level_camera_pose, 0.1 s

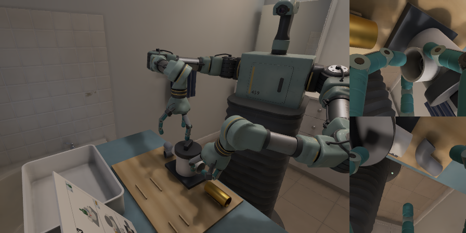R 22 366 689, 0 100 0, -59 0 81, 112, tips 0 -61 147, 56 33 147, -57 33 146. L 109 444 546, -30 87 40, -95 -25 -18, 33, tips 0 31 146, 9 -5 140, -27 -17 146. Base. Camera 525, 1 40 92, 100 -3 0
R505592422500600500441500581112t500500500i500500500m500500500 L527611386470587540405475482033t500500500i500500500m500500500 B500500500

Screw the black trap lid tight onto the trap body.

R510589414500600500422500562117t500492499 L527611387470587540405475482018t501483494m512521492
